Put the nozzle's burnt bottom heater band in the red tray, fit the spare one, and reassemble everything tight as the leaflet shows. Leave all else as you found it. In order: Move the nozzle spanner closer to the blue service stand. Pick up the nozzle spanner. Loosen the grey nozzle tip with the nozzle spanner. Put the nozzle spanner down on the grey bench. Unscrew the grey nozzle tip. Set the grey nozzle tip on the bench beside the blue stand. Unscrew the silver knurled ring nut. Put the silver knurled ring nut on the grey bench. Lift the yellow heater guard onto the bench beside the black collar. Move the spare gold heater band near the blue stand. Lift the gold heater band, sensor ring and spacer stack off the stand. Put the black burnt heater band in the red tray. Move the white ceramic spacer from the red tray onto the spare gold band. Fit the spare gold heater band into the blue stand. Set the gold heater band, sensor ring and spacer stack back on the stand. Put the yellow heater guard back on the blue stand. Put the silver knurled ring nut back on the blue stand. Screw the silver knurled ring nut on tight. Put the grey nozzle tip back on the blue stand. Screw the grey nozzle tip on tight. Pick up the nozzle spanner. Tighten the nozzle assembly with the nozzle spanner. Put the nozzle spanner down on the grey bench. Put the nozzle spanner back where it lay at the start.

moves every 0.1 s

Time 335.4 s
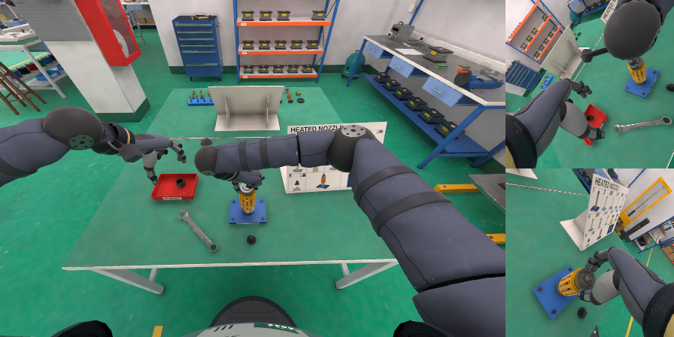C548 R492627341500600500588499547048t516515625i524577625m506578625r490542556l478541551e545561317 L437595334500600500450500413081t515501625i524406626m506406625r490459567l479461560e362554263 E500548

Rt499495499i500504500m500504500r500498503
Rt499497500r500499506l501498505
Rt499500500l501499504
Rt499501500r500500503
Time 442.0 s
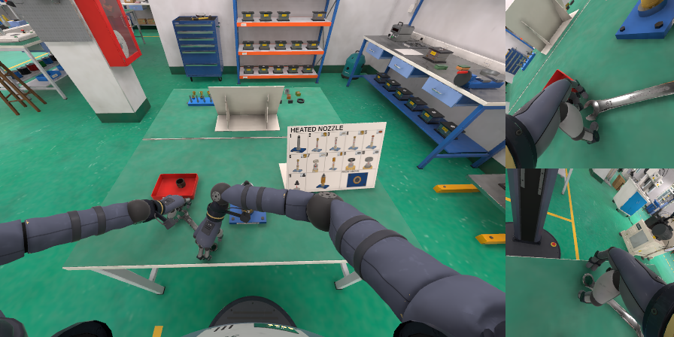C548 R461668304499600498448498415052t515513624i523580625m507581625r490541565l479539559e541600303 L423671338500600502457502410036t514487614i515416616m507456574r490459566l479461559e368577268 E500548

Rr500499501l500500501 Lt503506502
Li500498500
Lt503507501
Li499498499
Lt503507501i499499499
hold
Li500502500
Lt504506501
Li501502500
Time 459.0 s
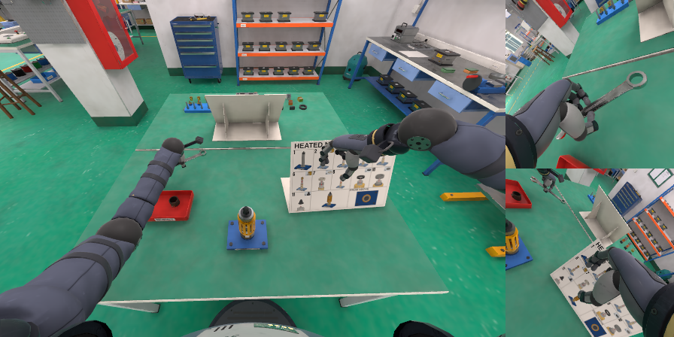C548 R555596334499600500450499587052t515513624i523580625m507581625r490540566l479539560e630559263 L413652394496600506557507418006t518469606i518439609m506456568r490459561l479460555e416609291 E500548

L498528506501495501500
L499531502501496500500
L500529501500497500500
L499522500
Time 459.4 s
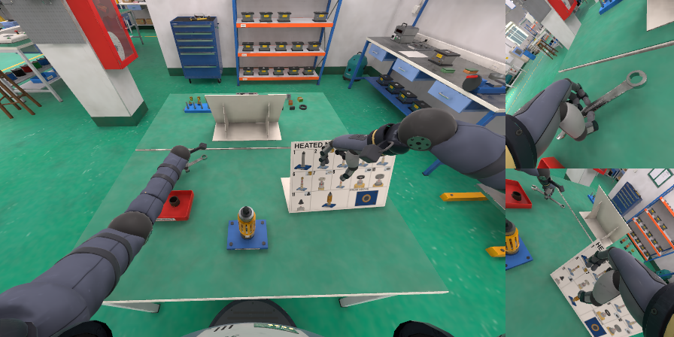C548 R555596334499600500450499587052t515513624i523580625m507581625r490540566l479539560e630559264 L413663396495600506562508422006t518469606i518439609m506456568r490459561l479460555e422608294 E500548

L500515499
L500511499501499500500
L500510499
L500509500
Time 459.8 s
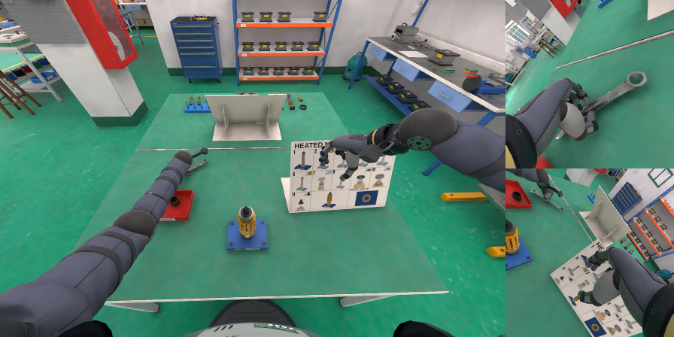C548 R555596334499600500450499587052t515513624i523580625m507581625r490540566l479539560e630559264 L413671396495600506563508423006t518469606i518439609m506456568r490459561l479460555e424608295 E500548

L500510500t500498499i501503498
Lt500499500i500501500
L500502500t500501500i500499500
Lt500503501i500498500
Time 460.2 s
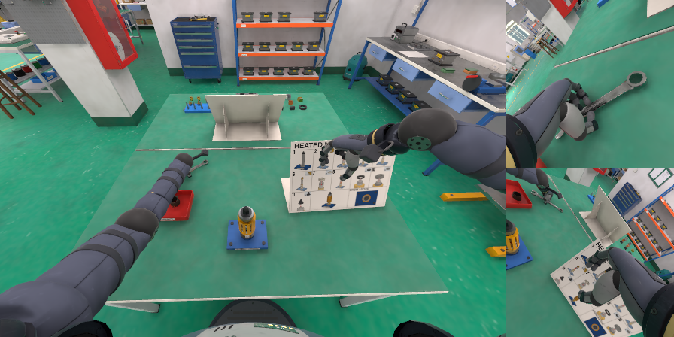C548 R555596334499600500450499587052t515513624i523580625m507581625r490540566l479539560e630559264 L413673397495600506563508423007t518468606i518438609m506456568r490459561l479460555e425607296 E500548

Lt500505501i500497500
Lt500505500i500496499
Lt499507500i499493499m500500503r500500502l500500502
L500500499t499507500i499495499m500500504r500501503
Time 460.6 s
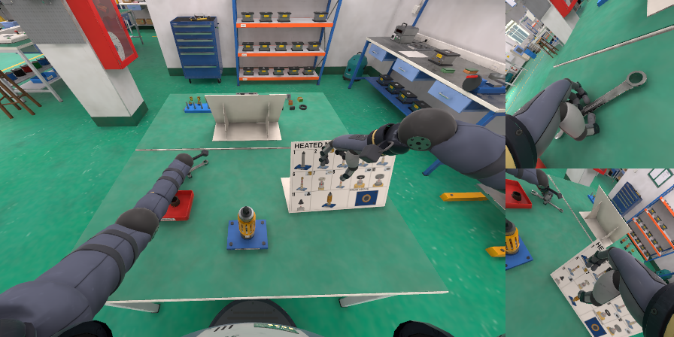C548 R555596334499600500450499587052t515513624i523580625m507581625r490540566l479539560e630559264 L413673397495600506563508423015t517474606i518433608m506456569r490459561l479460556e425607296 E500548

Lt499506501m500500504r500501503l500500503
Lm500500503r500500502
Lr500500502
Ll500500501
Lm500500501
Lr500500501
Lt500500501
L500499500
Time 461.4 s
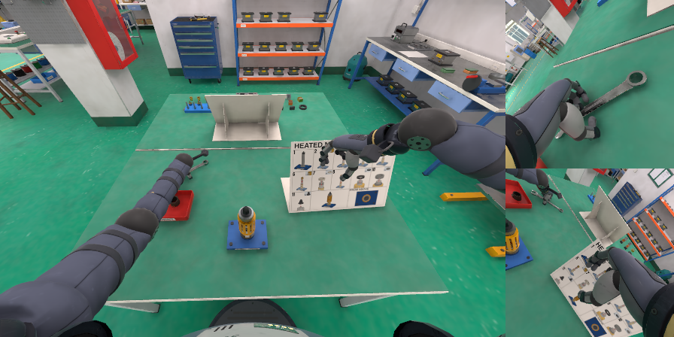C548 R555596334499600500450499587052t515513624i523580625m507581625r490540566l479539560e630559264 L413673396495600506563508423021t516479606i517430608m506456574r490460566l478461559e425607296 E500548

L500488500
L500474498500501500500t501500500
L503464491500504500500t501497499e479509484
L506460482499508500500t500503499i499495500
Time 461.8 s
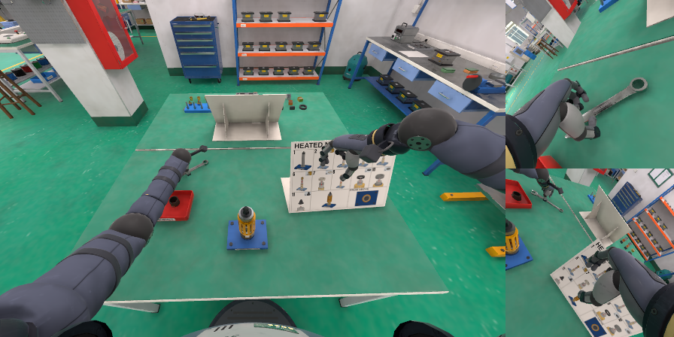C548 R555596334499600500450499587052t515513624i523580625m507581625r490540566l479539560e630559263 L413664395495600506561508421020t517478607i517430608m506456574r490460566l478460559e420610292 E500548

L509459474498512500500t498510505i498487507
L510460469498515499500t498513509i498489507
L511461466498516499500i499491506
L512461466498516499500
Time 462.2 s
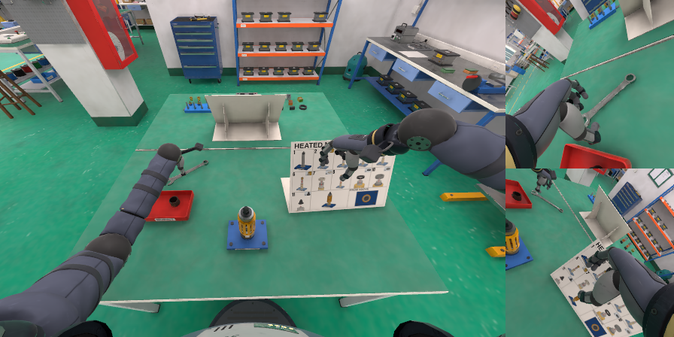C548 R555596334499600500450499587052t515513624i523580625m507581625r490540566l479539560e630559264 L417647382496600505545506411038t515490615i515417615m506456574r490460566l478460559e408615281 E500548

L512461466498515499500t499501501
L511461466498515499500e474495485
L511461466497516499500t500499500
L511461466497516499500t501500500
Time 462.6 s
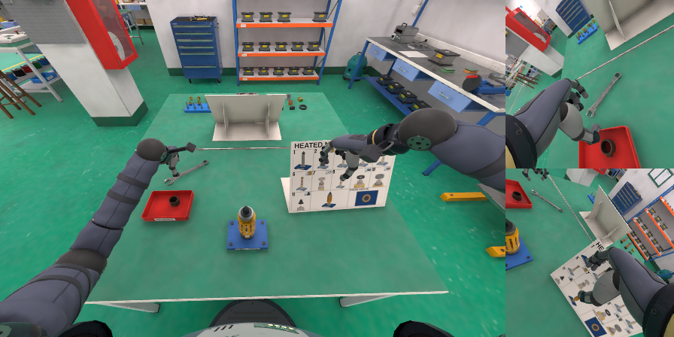C548 R555596334499600500450500587052t515513624i523580625m507581625r490540566l479539560e630559264 L422630368498600504524504403040t515491616i515416616m506456574r490460566l478460559e398613274 E500548

L512461466498516499500
L512462467498516499500
L510464470498514499500
L509468474498512499500
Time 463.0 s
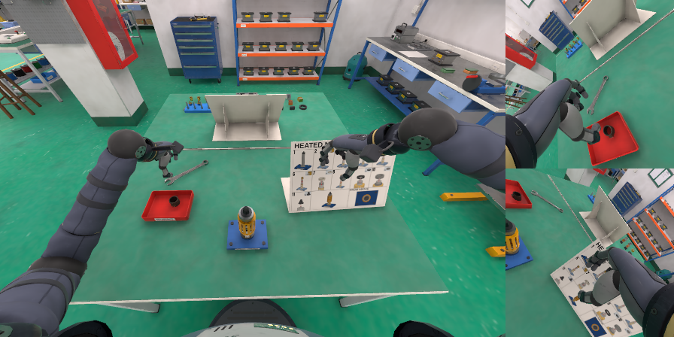C548 R555596334499600500450499587052t515513624i523580625m507581625r490540566l479539560e630559264 L427615354499600502502502400040t515491616i515416616m506456574r490460566l478460559e391609271 E500548

L507476480498510500500
L505483486498507500500
L503491493
L501497498
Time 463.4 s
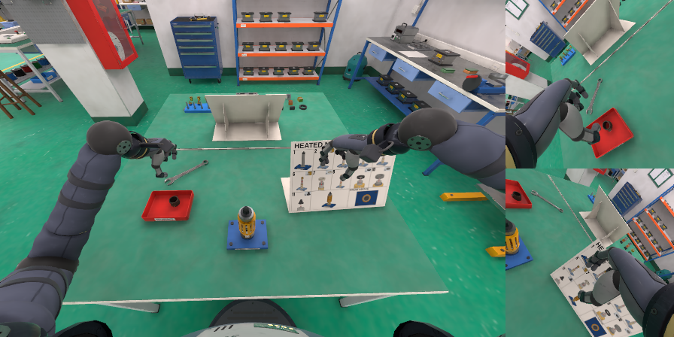C548 R555596334499600500450499587052t515513624i523580625m507581625r490540566l479539560e630559264 L429607347499600500491500400040t515491616i515416616m506456574r490460566l478460559e388607272 E500548

hold
hold
hold
hold
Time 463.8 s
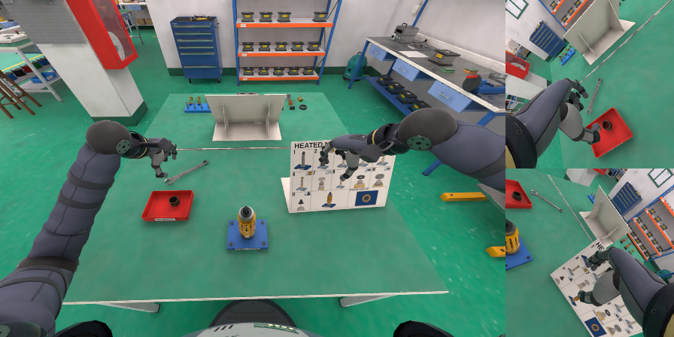C548 R555596334499600500450499587052t515513624i523580625m507581625r490540566l479539560e630559264 L429607347499600500491500400040t515491616i515416616m506456574r490460566l478460559e388607272 E500548

hold
hold
hold
hold
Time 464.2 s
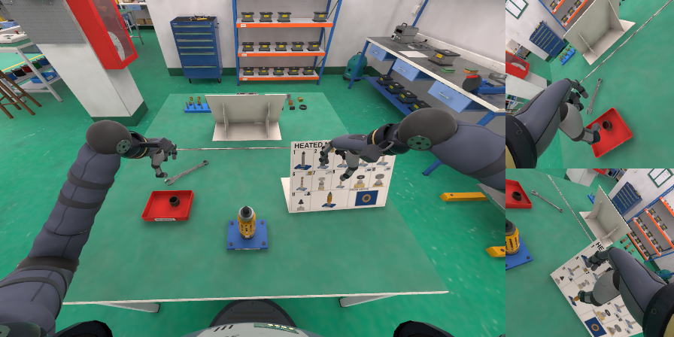C548 R555596334499600500450499587052t515513624i523580625m507581625r490540566l479539560e630559264 L429607347499600500491500400040t515491616i515416616m506456574r490460566l478460559e388607272 E500548

done
